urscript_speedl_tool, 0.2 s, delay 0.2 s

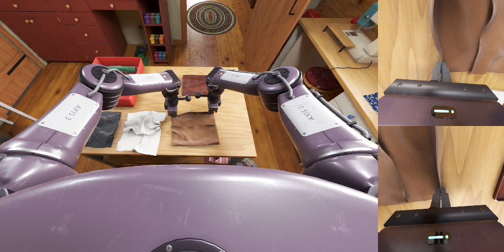R 132 705 466, 0 100 -2, 0 2 100, 3. L -89 705 445, 0 100 -2, 1 -2 -100, 3. Base. Head 0 63. Camera 718, 0 89 46, 100 0 0

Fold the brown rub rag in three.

speedl(in_tool([-0.007, -0.040, -0.065, -0.08, -0.01, 0.00]), a=5) # right
rq_move(247) # right
speedl(in_tool([0.004, 0.030, -0.062, 0.10, 0.00, 0.00]), a=5) # left
rq_move(247) # left
set_base([0.000, 0.000, 0.00])
set_head([0.00, 0.00])
